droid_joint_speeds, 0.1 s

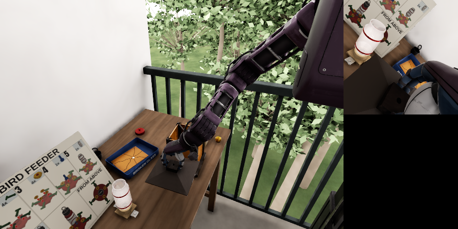R joints 44 20 -100 91 3 -64 90, 411 22 923, 0 0 -100, 98 19 0, 34, tips 13 15 104, 20 62 105, 5 62 105, -8 35 48, -18 34 44. Torso joints 921. Base. Camera 131 436 1450, 47 -71 -53, -84 -54 -4

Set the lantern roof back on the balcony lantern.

[0.34, 0.28, 0.12, 0.81, 0.36, -0.51, -0.14, 0.76, 0.000, 0.000, 0.000, 0.000, 0.000, 0.000, 0.000, 0.000, 0.000, 0.000, 0.000, 0.000, 0.000, 0.000, 0.000, 0.006, 0.000, 0.000, 0.00]
